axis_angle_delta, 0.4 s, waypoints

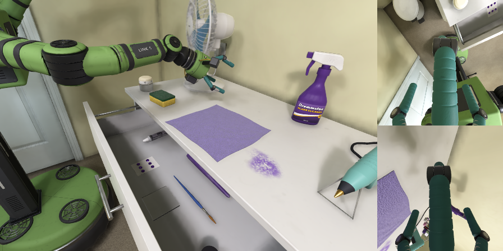R 728 -487 309, 83 -29 -49, 54 67 51, 102. L 452 -30 561, 0 0 -100, 0 -100 0, 102. Camera 240 -963 515, 49 70 -52, 83 -56 3

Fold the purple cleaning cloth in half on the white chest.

right position: -3.2 1.8 -4.1; rotation: 0.26 0.75 -0.61 23.5; gripper: 10.2
left position: 0.0 0.0 0.0; rotation: -0.73 0.61 -0.31 0.1
